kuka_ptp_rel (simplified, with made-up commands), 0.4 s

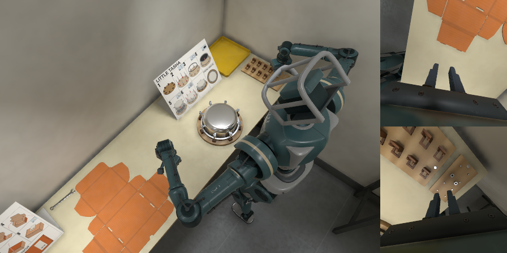R joints 52 78 -67 101 81 -78 48, 394 -434 91, -1 1 -100, -44 -90 -1, 18. L joints 78 92 -85 115 87 -84 131, 339 441 165, 0 1 -100, 95 30 0, 26. Torso joints 473. Base. Camera -118 605 1381, 40 -27 -88, -65 -76 -6

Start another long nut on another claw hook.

R: PTP_REL {A1 -2.24, A2 -2.26, A3 -2.83, A4 -9.75, A5 -0.07, A6 6.25, A7 -10.71}
L: PTP_REL {A1 -0.04, A2 0.05, A3 -0.04, A4 0.01, A5 -0.02, A6 0.09, A7 -0.04}
